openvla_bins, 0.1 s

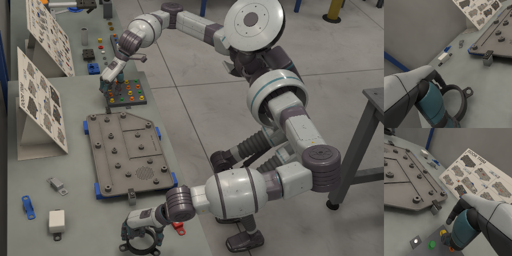R -363 -153 2139, -10 76 64, -72 39 -58, 14, tips 21 34 153, 23 81 154, 8 55 93. L -168 366 1558, -10 77 63, 99 15 -3, 64, tips 22 0 153, 21 -113 154, 9 -55 79. Base. Camera 1348, 10 -76 -64

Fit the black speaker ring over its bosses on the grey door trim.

128 128 128 128 128 128 30 128 128 128 128 128 128 128 128 128 130 112 123 127 129 128 104 128 128 128 128 128 128 128 128 128 128 128 128
